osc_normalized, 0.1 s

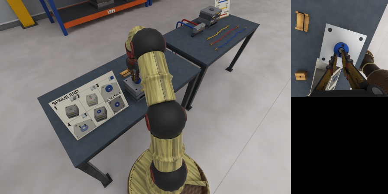R 581 -380 170, 1 -1 -100, -98 -21 0, 16. Camera 28 130 909, 41 -46 -79, -75 -66 0

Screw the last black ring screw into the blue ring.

[-0.003, 0.000, -0.005, 0.004, -0.005, 0.155, 1.00]
